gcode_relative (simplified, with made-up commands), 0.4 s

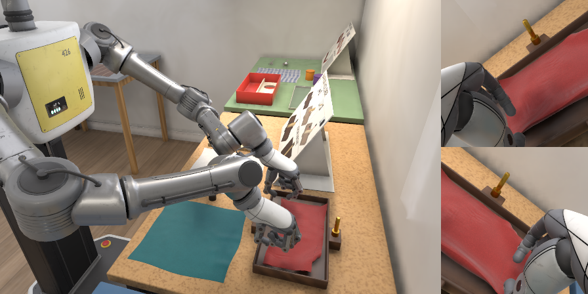R 766 -141 42, 2 0 -100, 100 0 2, 13, tips 16 30 122, 18 72 124, 7 47 80, -11 43 72. L 757 46 41, 2 -1 -100, -100 0 -2, 13, tips 16 -29 122, 18 -71 123, 7 -47 80, -11 -44 71. Base. Camera 809 -685 627, -26 82 -50, 96 29 -3

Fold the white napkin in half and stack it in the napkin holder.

T1 G91 G1 X-38.7 Y6.6 Z64.2 A0.0 B0.0 C0.0 S16.0
T1 M100 (thumb) -0.8 -3.3 0.0
T1 M100 (index) -0.5 3.0 0.1
T2 G91 G1 X-37.8 Y6.4 Z64.0 A0.0 B0.0 C0.0 S17.0
T2 M100 (thumb) -0.5 2.8 0.0
T2 M100 (index) -0.5 -4.2 0.1
